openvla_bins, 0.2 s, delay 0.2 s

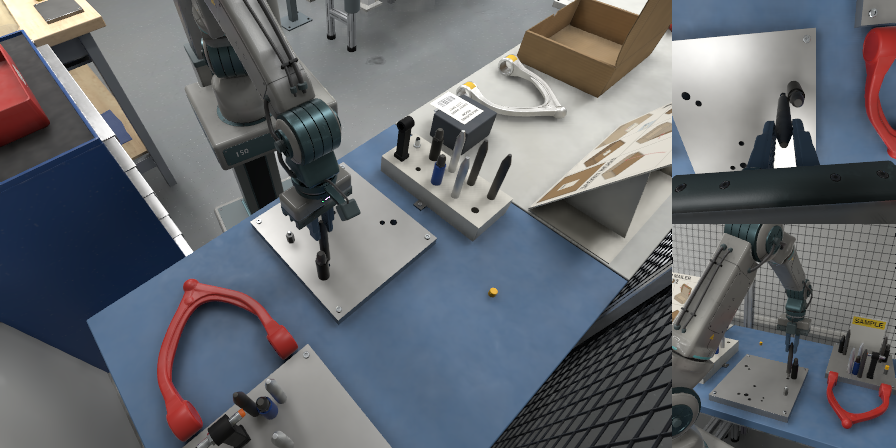R -26 9 678, 4 58 81, -76 55 -35, 18. Camera 711, -4 -58 -81

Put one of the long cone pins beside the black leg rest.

128 130 131 128 128 128 1
